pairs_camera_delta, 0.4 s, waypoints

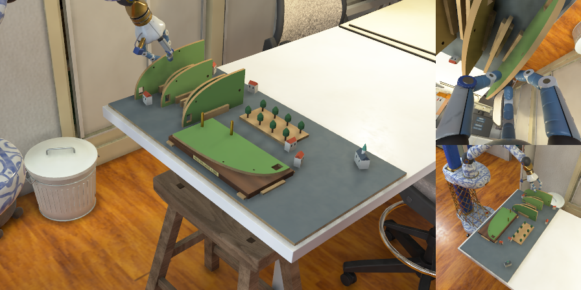R -160 -274 1734, 34 55 76, -65 -45 61, 28, tips 0 -22 146, 19 11 146, -18 11 146. Base. Camera 864, 4 -83 -55

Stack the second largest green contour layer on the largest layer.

position x=+2 y=+2 z=+2 rotation rx=+0.1 ry=+0.1 rz=-0.1 grip=-4 thumb thumb_x=+0 thumb_y=+3 thumb_z=+0 index index_x=-3 index_y=-2 index_z=+0 middle middle_x=+2 middle_y=-1 middle_z=+0 | base forward=+0 left=+0 turn_left=+0.0
